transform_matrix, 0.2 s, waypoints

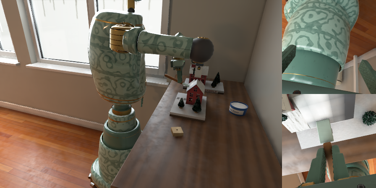R 343 -42 978, 13 -3 -99, -26 -97 -1, 13. L 45 292 626, -1 -58 -82, 100 0 -1, 110. Base. Camera 203 -1008 1323, -7 91 -41, 100 9 1
right matrix: 0.958 -0.257 0.130 0.343 -0.255 -0.966 -0.028 -0.042 0.133 -0.006 -0.991 0.978; gripper: 0.013
left matrix: -0.001 1.000 -0.009 0.045 0.818 -0.004 -0.576 0.292 -0.576 -0.008 -0.817 0.626; gripper: 0.110
base: 0.000 0.000 0.000

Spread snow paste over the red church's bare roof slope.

right matrix: 0.958 -0.258 0.128 0.342 -0.256 -0.966 -0.030 -0.044 0.132 -0.004 -0.991 0.977; gripper: 0.000
left matrix: -0.001 1.000 -0.009 0.045 0.818 -0.004 -0.576 0.292 -0.576 -0.008 -0.818 0.626
